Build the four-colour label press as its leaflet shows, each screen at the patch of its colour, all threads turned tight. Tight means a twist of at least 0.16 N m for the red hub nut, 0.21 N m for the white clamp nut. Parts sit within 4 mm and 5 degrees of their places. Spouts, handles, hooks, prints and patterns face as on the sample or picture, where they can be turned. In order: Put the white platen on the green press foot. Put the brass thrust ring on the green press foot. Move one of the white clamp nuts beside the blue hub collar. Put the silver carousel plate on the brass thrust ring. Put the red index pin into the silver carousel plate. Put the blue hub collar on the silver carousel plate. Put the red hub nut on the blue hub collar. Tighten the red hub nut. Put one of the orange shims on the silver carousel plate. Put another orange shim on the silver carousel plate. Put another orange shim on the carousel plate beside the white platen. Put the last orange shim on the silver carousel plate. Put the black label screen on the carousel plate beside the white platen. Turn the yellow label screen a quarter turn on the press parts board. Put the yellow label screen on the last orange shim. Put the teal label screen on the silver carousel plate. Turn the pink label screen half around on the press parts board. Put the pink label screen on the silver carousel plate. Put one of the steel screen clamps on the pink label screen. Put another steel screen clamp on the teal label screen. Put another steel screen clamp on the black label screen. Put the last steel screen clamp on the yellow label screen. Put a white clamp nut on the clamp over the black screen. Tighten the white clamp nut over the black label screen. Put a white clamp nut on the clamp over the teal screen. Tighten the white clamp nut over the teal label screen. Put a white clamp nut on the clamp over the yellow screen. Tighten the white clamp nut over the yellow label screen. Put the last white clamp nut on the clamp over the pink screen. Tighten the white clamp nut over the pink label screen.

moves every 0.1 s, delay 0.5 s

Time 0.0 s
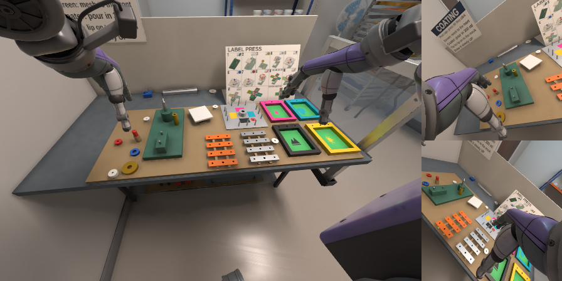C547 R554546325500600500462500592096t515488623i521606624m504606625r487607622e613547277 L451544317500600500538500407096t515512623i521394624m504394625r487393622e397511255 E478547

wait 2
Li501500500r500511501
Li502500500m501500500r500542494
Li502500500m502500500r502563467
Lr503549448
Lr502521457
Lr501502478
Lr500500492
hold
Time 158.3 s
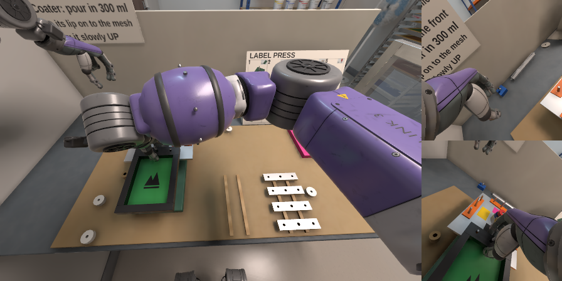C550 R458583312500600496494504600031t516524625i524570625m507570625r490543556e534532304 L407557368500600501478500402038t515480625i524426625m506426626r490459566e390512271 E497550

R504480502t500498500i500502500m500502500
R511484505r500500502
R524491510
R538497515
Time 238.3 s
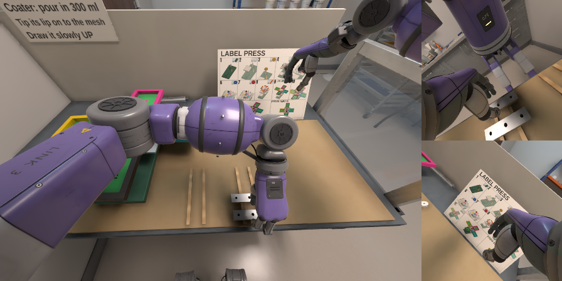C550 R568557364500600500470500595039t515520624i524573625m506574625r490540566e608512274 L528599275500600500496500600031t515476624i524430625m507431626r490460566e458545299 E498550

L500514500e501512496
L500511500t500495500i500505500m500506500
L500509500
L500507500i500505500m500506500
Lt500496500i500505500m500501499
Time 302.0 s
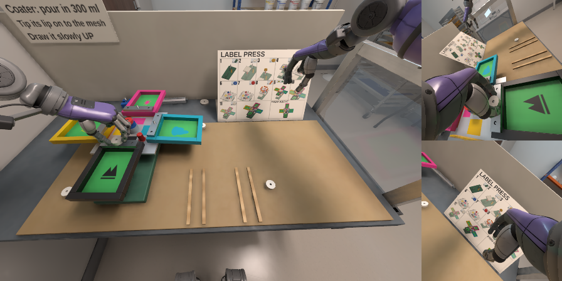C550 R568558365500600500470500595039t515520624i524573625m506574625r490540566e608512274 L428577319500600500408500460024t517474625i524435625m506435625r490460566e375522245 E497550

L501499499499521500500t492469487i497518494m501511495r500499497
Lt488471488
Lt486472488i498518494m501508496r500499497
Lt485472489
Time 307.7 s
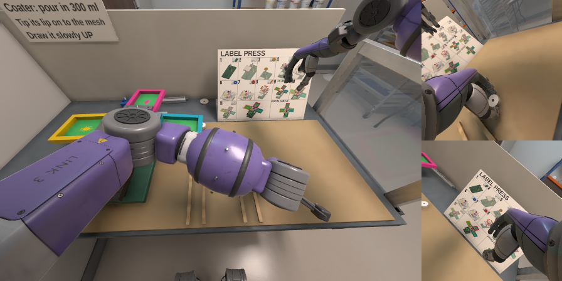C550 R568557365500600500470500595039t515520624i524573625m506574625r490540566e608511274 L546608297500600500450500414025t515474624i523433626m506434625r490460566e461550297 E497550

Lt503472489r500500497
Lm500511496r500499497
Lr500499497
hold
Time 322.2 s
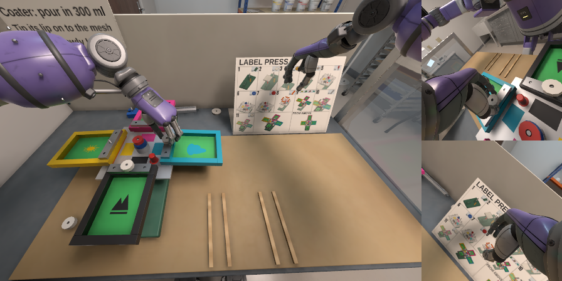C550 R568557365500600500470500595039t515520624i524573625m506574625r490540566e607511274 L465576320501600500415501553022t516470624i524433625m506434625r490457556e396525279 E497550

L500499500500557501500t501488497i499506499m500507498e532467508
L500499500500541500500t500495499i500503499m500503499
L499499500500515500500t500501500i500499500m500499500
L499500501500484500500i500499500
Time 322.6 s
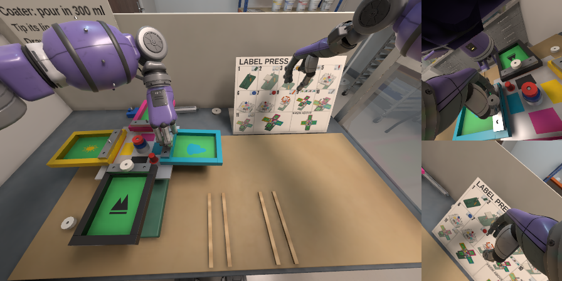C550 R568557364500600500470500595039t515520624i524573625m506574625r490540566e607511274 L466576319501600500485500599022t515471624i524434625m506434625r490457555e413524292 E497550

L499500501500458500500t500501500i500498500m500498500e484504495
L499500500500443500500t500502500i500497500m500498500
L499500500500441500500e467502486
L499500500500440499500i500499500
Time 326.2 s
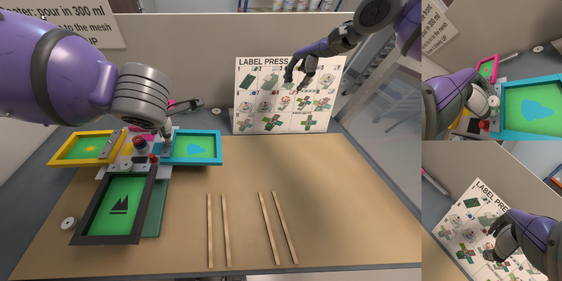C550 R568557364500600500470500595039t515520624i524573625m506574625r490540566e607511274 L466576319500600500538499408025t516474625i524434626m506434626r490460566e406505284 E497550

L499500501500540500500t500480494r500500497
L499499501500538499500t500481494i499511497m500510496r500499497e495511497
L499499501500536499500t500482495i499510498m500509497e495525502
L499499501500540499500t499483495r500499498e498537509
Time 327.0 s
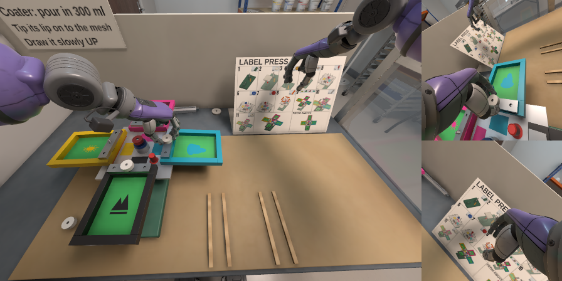C550 R568557364500600500470500595039t515520624i524573625m506574625r490540566e607511274 L465576319500600500418499443022t516471624i524434625m506435625r490459558e386509265 E497550

L500499501500559500500t499485495i498511497m500510496e539504538
L500499501500561500500i498511497e544497537
L500500501500559500500e544493532
L500500501500561501500t500485496m500510497
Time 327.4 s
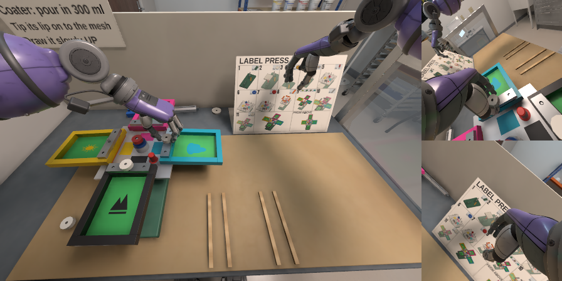C550 R568556364500600500470500595039t515520624i524573625m506574625r490540566e607511274 L465575319499600500400499505022t516471624i524433625m506434625r490458556e388522271 E497550

L501499500500560501500e542490523
L501499500500559501500e540473517
L500499500500559501500i499508498m500509497e535466511
L500499501500549500500t501491498i499504499m500505499e526473505
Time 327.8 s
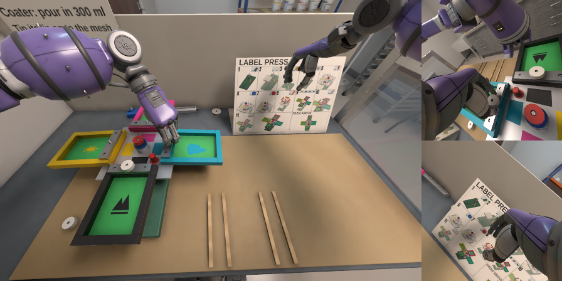C550 R568557365500600500470500595039t515520624i524573625m506574625r490540566e607511274 L465577320501600501437500578022t515471624i524434625m506434625r490457556e402525285 E497550

L500499500500526500500t500499500i500501500m500501500
L500499500500498500500t500501500i500499500m500499500
L499500500500468500500t500501500i500499500m500499500e489502497
L499500500500448500500t500501499i500498499m500498499
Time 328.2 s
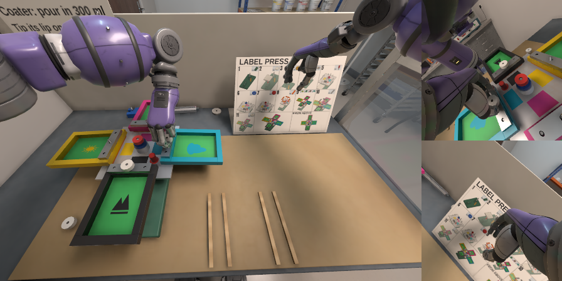C550 R568557364500600500470500595039t515520624i524573625m506574625r490540566e608511274 L466576320500600500519500598022t514472624i524435625m506435625r490457556e420520295 E498550

L499500500500440500500t500502500i500497500m500498500e469502488
L500501500500440500500t500502500m500498499
Re500501500 L500500500500441499500i500499500e460499478
L499500500500441499500
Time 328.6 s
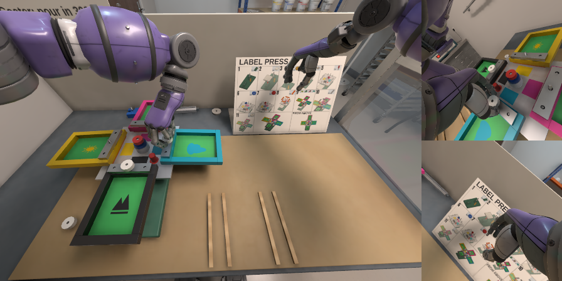C550 R568557364500600500470500595039t515520624i524573625m506574625r490540566e607511274 L466576320500600500541500591025t514474624i524434625m506433626r490457556e426513296 E498550

L499499499500441499500r500501504e457494467
L500499499500441499500r500502505
L500500499500440499500e464489462
L500499499500445499500
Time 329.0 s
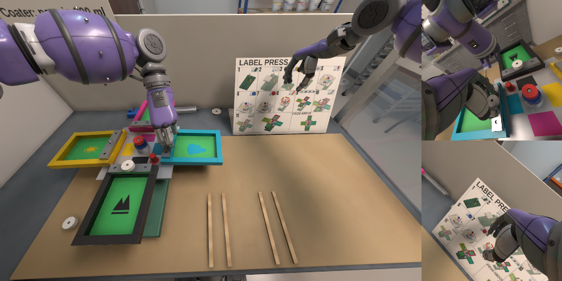C550 R568558365500600500470500595039t515520624i524573625m506574625r490540566e607511274 L465577320499600500458499591030t514476624i524431625m506431625r490457556e415515292 E498550

L501499499501451499500e483480472
L501500499501456499500
L501499500500461499500e504464486
L500499499500467500500e509467492
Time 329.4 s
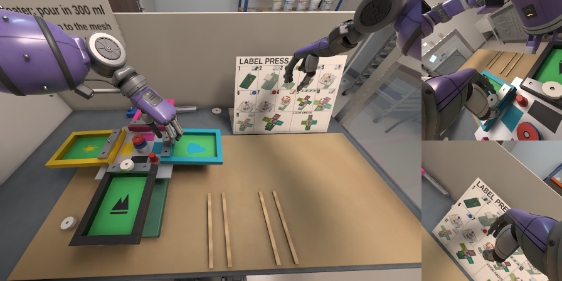C550 R568557364500600500470500595039t515520624i524573625m506574625r490540566e608511274 L465576320499600500404499528031t514476624i524431625m506430625r490459560e397512279 E497550

L500499499500471500500t501500500r500500501e509478496
L501501499499473500500e501497499
L501501500499470500500r500500501e494514502
L500500501500463500500e492528507
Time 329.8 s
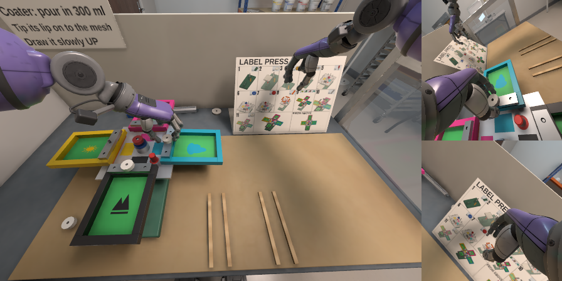C550 R568557364500600500470500595039t515520624i524573625m506574625r490540566e607511274 L465576319500600500408500460031t514476624i524431625m506430625r490459561e390504267 E497550

L500499502501459500500e495532513
L500499502501452500500e508526524
L500500501501445500500
L501500500501442500500r500500501
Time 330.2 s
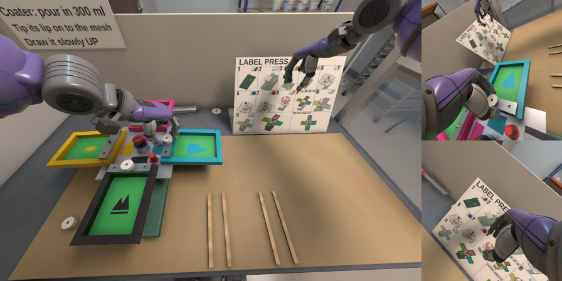C550 R568557364500600500470500595039t515520624i524573625m506574625r490540566e607511274 L465576319500600499433499426031t515476624i524431625m506430625r490459562e392495265 E497550

L501500500500440500500r500501503e550490540
L501500500500455501500i500499500m501500500
L500499500500478501500r500500502
Lr500500501
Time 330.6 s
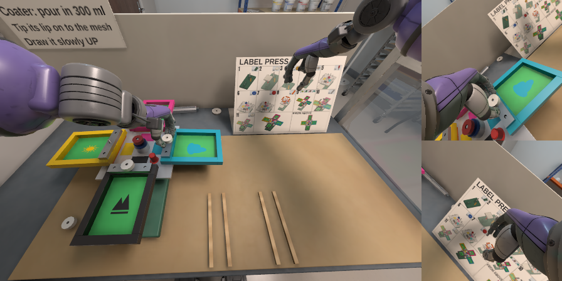C550 R568557364500600500470500595039t515520624i524573625m506574625r490540566e608511274 L465576319500600499489499401031t515476624i524431625m506430625r490459562e392506270 E497550

hold
L500501500r500500501
Lt500495500i500504500m500504500
hold
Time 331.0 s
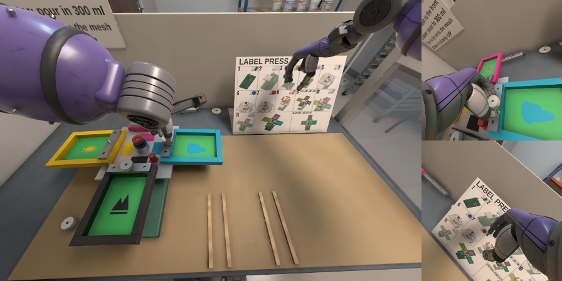C550 R568557364500600500470500595039t515520624i524573625m506574625r490540566e607511274 L466575319501600501557500418031t515476624i524430625m506430625r490460565e408504285 E497550

L500500500500515500500i500504500m500504500
L499501500500538500500t500497499i499500500m500501500
L499501500500554500500t501485496i499505499m499506498r500500498e455507465
L499500500500557500500t502474491i498511496m499511495r500500497
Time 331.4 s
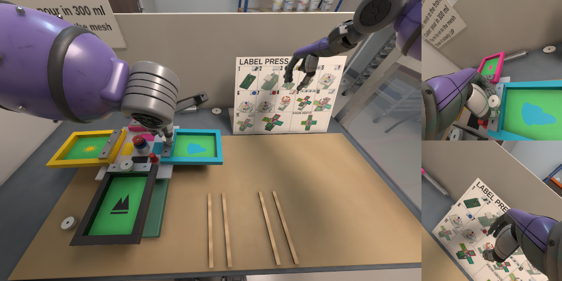C550 R568557364500600500470500595039t515520624i524573625m506574625r490540566e607511274 L466576319501600500558500418031t515476624i524430625m507430625r490460566e409504286 E498550

L499500500500555500500t501472490i499513496m499512495
L499500501501549499500i499514496m500513495r500500497e475502469
L499500500500544499500t501475491m500512496r500500497
L499499500500540500500t501476492i498512497
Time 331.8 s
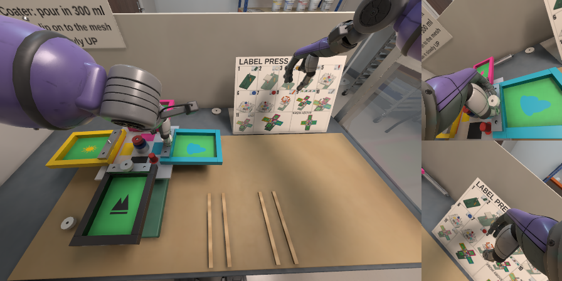C550 R568557364500600500470500595039t515520624i524573625m506574625r490540566e607511274 L466576319500600500526500403025t516473624i523433625m507433625r490460566e403506282 E497550

L499499501500537499500t500479493i498511497m500511496r500499497
L500499502500536499500t500482494i498509497m500510496e494520500
L500500502500537499500t500485495i498508498m500508497r500499497e496533506
Re500501500 L500500501500542500500t499486496m500507497r500499497e502538512
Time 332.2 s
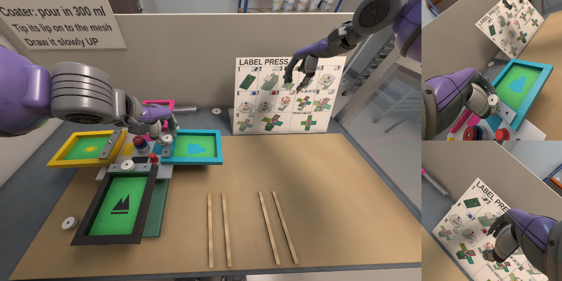C550 R568557364500600500470500595039t515520624i524573625m506574625r490540566e608511274 L465576319500600500453500412021t516471624i524434625m506434625r490460562e389508267 E498550

L499499501500545500500t499488496i499507498
L499500501499550500500t499487496i499508498r500499499
L500500501499556500500t499486496m500508497r500499499
L500499501500558500500t499484495i498511497m500510496
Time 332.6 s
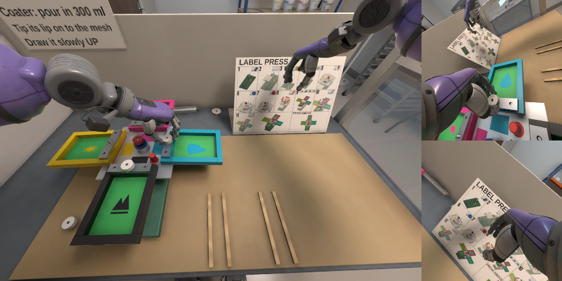C550 R568557365500600500470500595039t515520624i524573625m506574625r490540566e607511274 L465576320500600500414500449022t516471624i524434625m506434625r490459559e386511265 E497550

L500499500500559500500t500483495m500511496e540505537
L500499500500560500500e544497535
L501499500499559501500e546492531
L501499500500560501500
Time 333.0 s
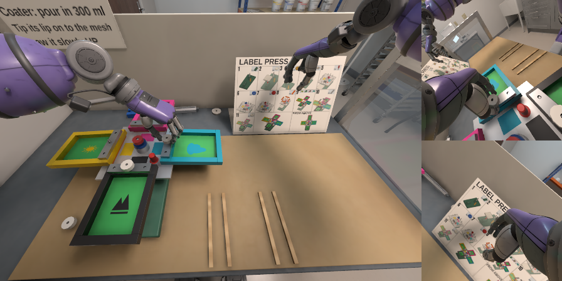C550 R568557364500600500470500595039t515520624i524573625m506574625r490540566e607511274 L465576320500600500401500515022t516470624i524433625m506433625r490458556e389523272 E497550

L501499500500560501500e540483519
L501499500500559500500t501484495i499508498m500509497e537466513
L500499500500556500500t501487496i499506498m500507497e530467508
L500499500500538500500t500495499i500502499m500503499e519479503
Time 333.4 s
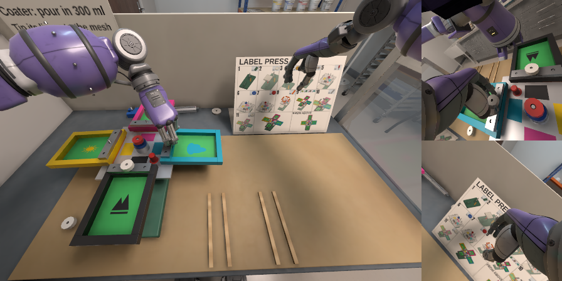C550 R568557365500600500470500595039t515520624i524573625m506574625r490540566e607511274 L465576320501600501446500584022t514471624i524434625m506433625r490457556e405525287 E497550

L499499500500512501500t500501500i500499500m500500499
L499499500500482500500t500501500i500499500m500499500
L499499500500456500500t500501500i500498500m500498500e481506495
L499501500500443500500t500502500i500497500m500498500e473505491
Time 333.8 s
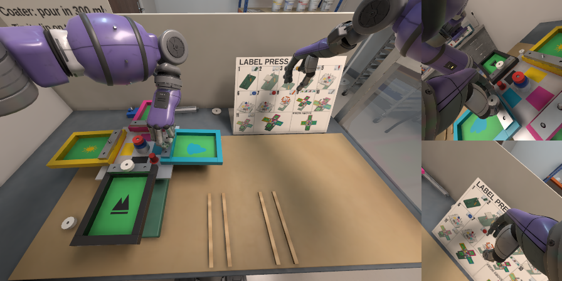C550 R568557364500600500470500595039t515520624i524573625m506574625r490540566e607511274 L466576320501600500530500596022t514471624i524434625m506434625r490457556e422518295 E498550

L500501500500441500500m500498500
L500501500500440499500i500499500e460501481
L500500500500440499500r500501502
Re500499499 L499499500500441499500t501501500r500501505e457495470
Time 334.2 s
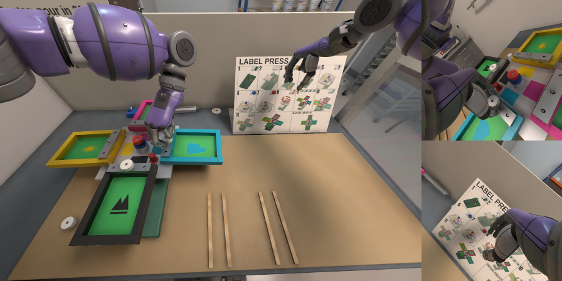C550 R568557364500600500470500595039t515520624i524573625m506574625r490540566e607511274 L465576320500600500532500595026t514474624i524433625m506432625r490457556e425513296 E497550

L499500499500440499500r500501505
L500499499500440499500r500501504e462489463
L500499499500441499500m500501500
L500500499500448499500
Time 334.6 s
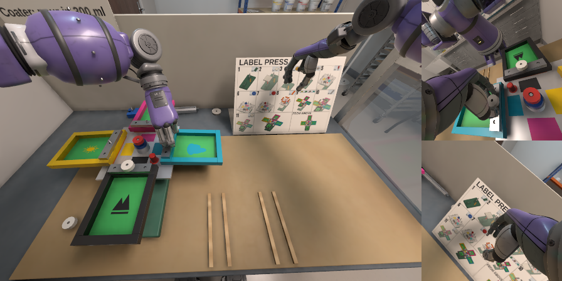C550 R568558365500600500470500595039t515520624i524573625m506574625r490540566e607511274 L465577320500600501450499587030t514475624i524431625m507430625r490457556e412515291 E497550

L501500499501453499500e488476475
L501499500501459499500
L501499500500464499500
L500500499499470500500r500500501e510471494
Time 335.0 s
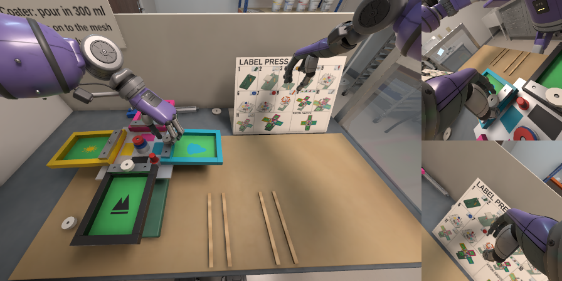C550 R568557364500600500470500595039t515520624i524573625m506574625r490540566e607511274 L465576320499600500402499518031t515476624i524430625m507430625r490459561e396512277 E497550

L500500499499473500500r500501503e506486497
L501500499500473500500e498503499
L501500500500468500500e492520503
L500500501500462500500e492531509
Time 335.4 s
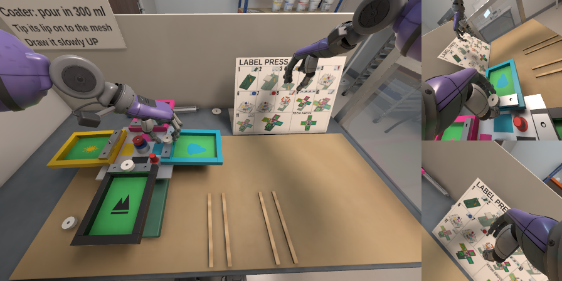C550 R568557365500600500470500595039t515520624i524573625m506574625r490540566e607510274 L465576320500600500411500454030t515476624i524431625m506431625r490459562e390502267 E497550

L500499502501456500500e499534518
L500499501501449500500
L501500501500443500500
L501500501500441500500r500500501
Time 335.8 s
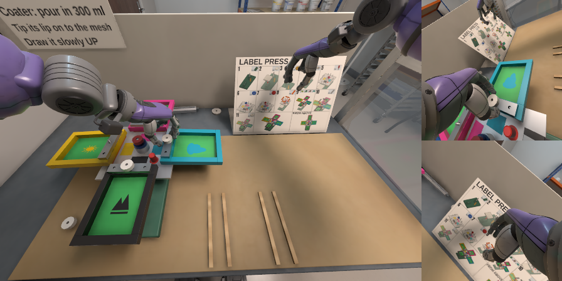C550 R568557364500600500470500595039t515520624i524573625m506574625r490540566e607510274 L465576319500600499436499423030t515476624i524431625m506431625r490460564e392495265 E497550

L501500501500445501500e547495537
L501500499500464501500
L501500499500485501500
hold
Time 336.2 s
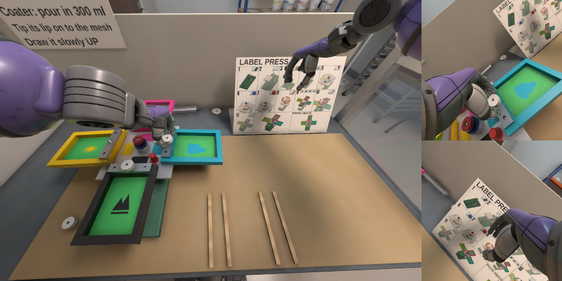C550 R568557365500600500470500595039t515520624i524573625m506574625r490540566e608510274 L465576319501600500498500400030t515476624i524431625m507431625r490460565e393506272 E498550

hold
hold
hold
Lt500495500i500504500m500505500
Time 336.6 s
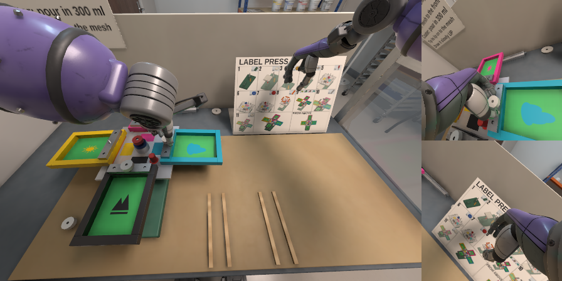C550 R568557364500600500470500595039t515520624i524573625m506574625r490540566e607510274 L466576319501600501557500418031t515476624i524431625m507431625r490460565e408505285 E497550

L499500500500504500500
L499501500500524500500i500504500e481500486
L499501500500545500500t501494499i499501500m500501499
L499500500500557500500t501483495i499505498m499506497r500499498e452508461
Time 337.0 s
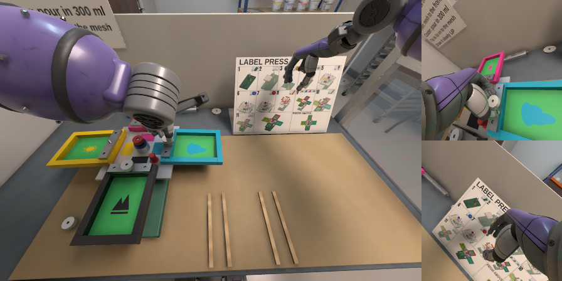C550 R568557364500600500470500595039t515520624i524573625m506574625r490540566e607510274 L466576319500600500558500419031t515476624i524431625m507431625r490460565e410505286 E497550

L499500500500558500500t502474491i498510497m499510496r500500497
L499500500500554500500t501477492r500500497e466508464
L499500501500546499500t500477492i499512497m500511496r500500497e480500474
L499500501500543499500r500500497
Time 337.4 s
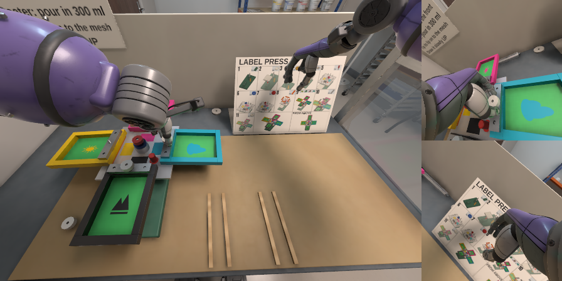C550 R568557364500600500470500595039t515520624i524573625m506574625r490540566e607510274 L465576319500600500538500408025t515474625i524434625m506434625r490460565e406505284 E497550

L499500501500540499500t499479493
L499500501500537499500t499481494i498510497m500510497r500499497e495509497
L500499501500536499500t499483494m500509497e496523503
L500500501500540499500t499484495i498509497m500508497r500499497e498536509
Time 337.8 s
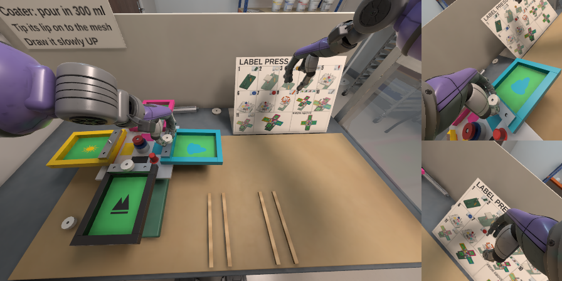C550 R568557364500600500470500595039t515520624i524573625m506574625r490540566e607510274 L465576319499600499462499407021t516471624i523433625m505435625r490460562e390508269 E498550

Re500500500 L499500501500544500500t499485496i499508498r500499498e504538515
L499500501500547500500t499486496m500507498
L499500501500553500500r500499499
L500500501500557499500m500508497
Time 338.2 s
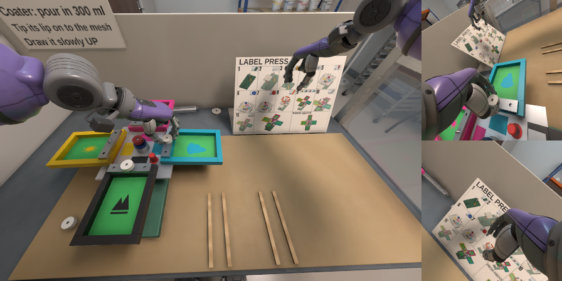C550 R568557364500600500470500595039t515520624i524573625m506574625r490540566e607510274 L465576319500600500419500442021t516471624i524434625m506435625r490459559e386509265 E497550

L500500501499560500500t499487496e538506538
L500500501499560500500t499488497
L500499500500561501500e545496534
L500499500500559501500e544492528
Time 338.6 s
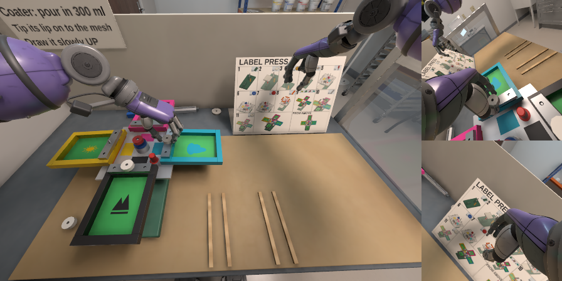C550 R568557365500600500470500595039t515520624i524573625m506574625r490540566e607510274 L465576320500600500400500502022t515471624i524433625m506434625r490458556e388522270 E497550

L500499500500559501500e542489523
L501500501500560500500e540475517
L501500500500560500500i499506498m500507497e535467511
L500499500500550501500t501492498i499503499m500504499
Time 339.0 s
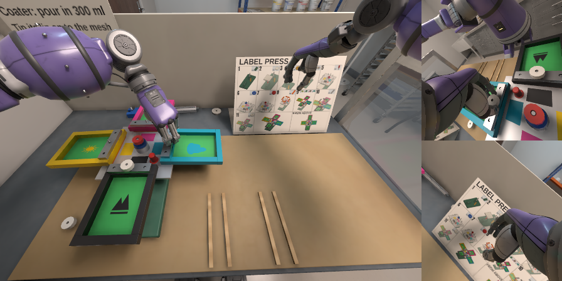C550 R568557364500600500470500595039t515520624i524573625m506574625r490540566e607510274 L465576320501600500436500577022t514471624i524434625m506434625r490457556e402525285 E497550

L500499500500528501500t500498500i500501500m500501500e512490503
L500499500500500500500t500501500i500499500m500499500
L499500500500470500500i500499500m500498500
L499501500500450500500t500502500i500498500m500498500e479504493
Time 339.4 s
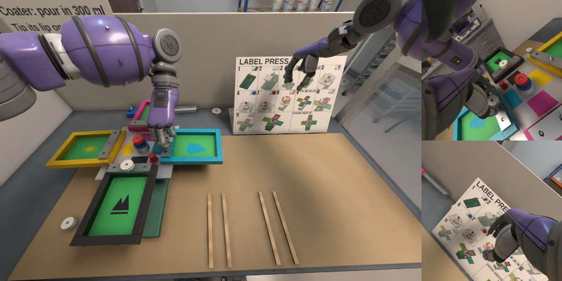C550 R568557364500600500470500595039t515520624i524573625m506574625r490540566e607510274 L466576320501600500517500599022t513472624i524435625m506434625r490457556e420519295 E498550

L499500500500441499500t500502500i500497500m500497500
L499499500500440499500e463500483
L500500500500441500500t500502500i500499500r500500501
L500500500500440500500t501501500m500501500r500501505e457498473
